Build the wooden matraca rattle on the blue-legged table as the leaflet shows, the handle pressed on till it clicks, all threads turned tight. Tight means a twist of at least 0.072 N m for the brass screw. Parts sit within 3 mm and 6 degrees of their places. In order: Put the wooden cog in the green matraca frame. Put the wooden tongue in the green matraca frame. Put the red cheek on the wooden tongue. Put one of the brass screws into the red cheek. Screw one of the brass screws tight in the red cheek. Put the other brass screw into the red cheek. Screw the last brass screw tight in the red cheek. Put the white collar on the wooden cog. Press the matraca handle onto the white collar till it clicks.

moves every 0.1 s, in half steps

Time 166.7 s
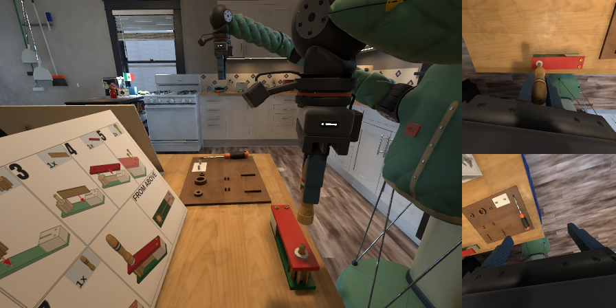C520 R492502478500600500505500600110e591468555 L530542314500600500521500598023e618494223

L504510498e494504502
L504504500e492498504
hold
hold
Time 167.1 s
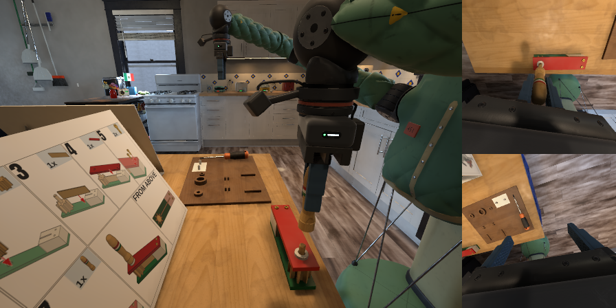C520 R492502478500600500505500600110e590468555 L531544313500600500521500598023e619494223

hold
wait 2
L502498504
L502498506
L502496506
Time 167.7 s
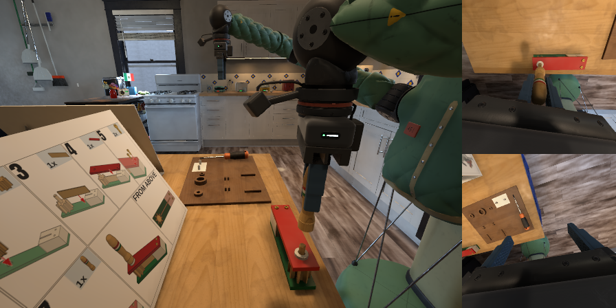C520 R492502478500600500505500600110e591468555 L531544314500600500521500598023e619494223

L502496504
hold
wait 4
L502498502
L502502502496500500500
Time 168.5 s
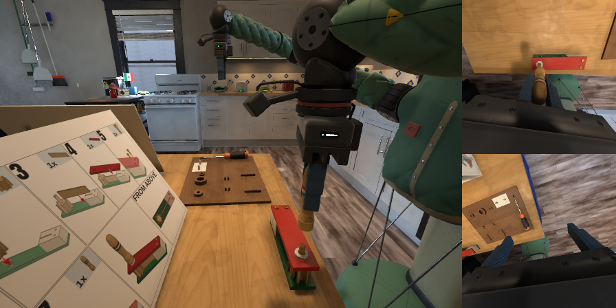C520 R492502478500600500505500600110e591468555 L531544314500600500521500598023e619494223

L502506502
L502508502496500502500
L502508500
L504508500498500500500
